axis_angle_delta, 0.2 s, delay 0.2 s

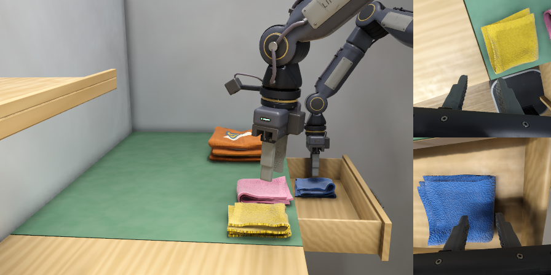R 379 -436 719, 0 14 -99, 1 -99 -14, 40. L 529 202 936, 7 -4 -100, -39 -92 1, 43. Base. Camera 545 964 1192, 13 -96 -25, -99 -13 -2

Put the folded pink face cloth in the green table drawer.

right position: -0.1 0.3 1.5; rotation: -0.73 -0.04 -0.68 2.6
left position: 1.3 -4.8 -0.7; rotation: -0.10 0.13 -0.99 11.2
base: 0.0 0.0 0.0
